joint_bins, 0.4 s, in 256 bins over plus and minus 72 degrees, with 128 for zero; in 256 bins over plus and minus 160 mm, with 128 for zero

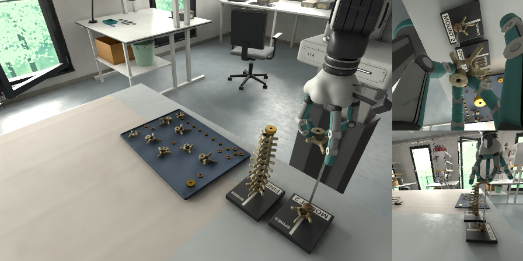R joints -26 24 106 0 51 87, 522 231 280, 0 0 -100, 50 -87 0, 23, tips 0 -19 144, 89 -29 145, 13 16 145, -11 15 143, -98 -32 141. Torso joints 887. Base. Camera 1010 463 626, -45 -68 -59, -83 56 -2

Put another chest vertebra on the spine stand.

124 128 129 128 128 149 13 128 128 128 128 128 128 128 128 128 128 128 128 128 128 128 128 128 128 128
